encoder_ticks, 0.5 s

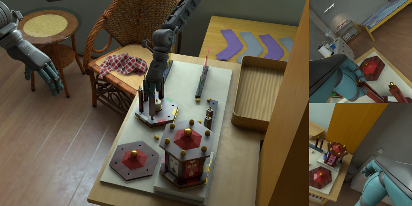R joints 26 68 -10 116 78 -77 1, 501 -345 487, 1 -1 -100, 87 50 0, 96, tips 15 -12 123, 21 106 124, 4 106 125, -13 107 122. L joints 61 48 -100 110 31 -30 38, 447 75 194, 7 -7 -99, -63 77 -10, 5, tips 16 -37 123, 24 -58 125, 6 -56 125, -10 -43 56. Torso joints 551. Base. Camera 1364 -538 1165, -60 41 -68, 57 82 -1
2344,2820,1936,3367,2934,1172,2054,96,15,-12,123,21,106,124,4,106,125,-13,107,122,2737,2599,907,3303,2403,1707,2485,5,16,-37,123,24,-58,125,6,-56,125,-10,-43,56,551,0,0,2048

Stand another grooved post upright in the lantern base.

2347,2820,1935,3367,2935,1170,2054,96,15,-12,123,21,106,124,4,106,125,-13,107,122,2744,2582,890,3279,2418,1712,2472,0,16,-51,118,22,-50,122,6,-49,121,-10,-43,56,550,0,0,2048
